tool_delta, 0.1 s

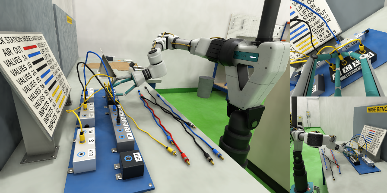R -178 274 794, -90 42 -16, 26 77 58, 7, tips 0 -7 198, 12 10 200, -7 0 197. Base. Camera 354, 2 35 94, 100 -6 0

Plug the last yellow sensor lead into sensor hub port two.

R498504497500500500498t500512496i479485491m515495494 B500500500
